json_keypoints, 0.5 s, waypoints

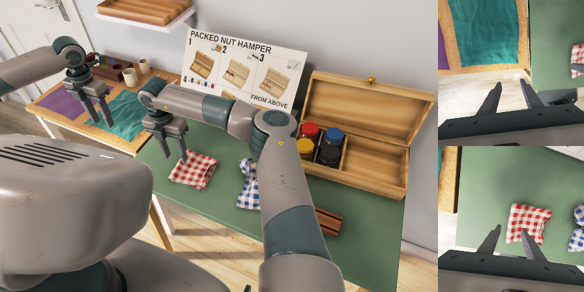R 539 207 842, 0 -6 -100, -4 -100 6, 56. L 552 475 919, 0 0 -100, -7 -100 0, 52. Base. Camera 28 -169 1569, 61 26 -75, 33 -94 -5
{"right": {"points": [539.5, 214.6, 961.6, 540.7, 245.0, 839.5, 537.4, 169.5, 844.2]}, "left": {"points": [552.7, 474.8, 1039.4, 549.8, 439.1, 919.3, 555.2, 511.1, 919.5]}, "base": [0.0, 0.0, 0.000]}

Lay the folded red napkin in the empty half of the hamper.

{"right": {"points": [532.8, 208.4, 910.6, 535.6, 238.7, 788.5, 530.8, 163.3, 793.2]}, "left": {"points": [552.6, 474.9, 1040.0, 549.7, 439.0, 919.9, 555.1, 511.1, 920.1]}, "base": [0.0, -0.1, 0.000]}
